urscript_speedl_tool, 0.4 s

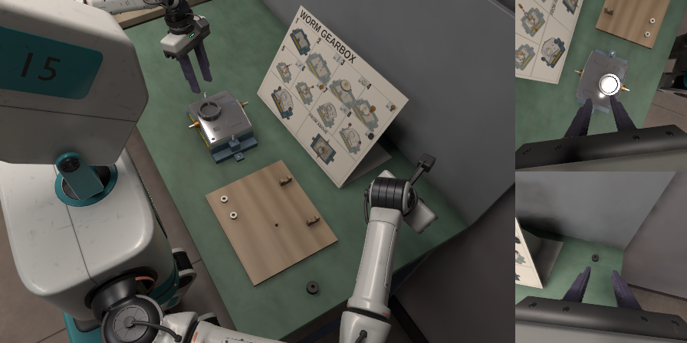R 341 812 426, 48 81 34, 58 0 -82, 50. L -169 789 802, 15 98 -12, -54 -2 -84, 43. Base. Camera 936, -2 84 54, 100 2 0

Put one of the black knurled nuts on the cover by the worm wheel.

speedl(in_tool([0.087, -0.048, 0.182, 0.00, -0.17, 0.01]), a=5) # right
rq_move(155) # right
speedl(in_tool([-0.045, -0.031, -0.011, 0.08, -0.40, -0.30]), a=5) # left
rq_move(170) # left
set_base([0.000, 0.000, 0.000])
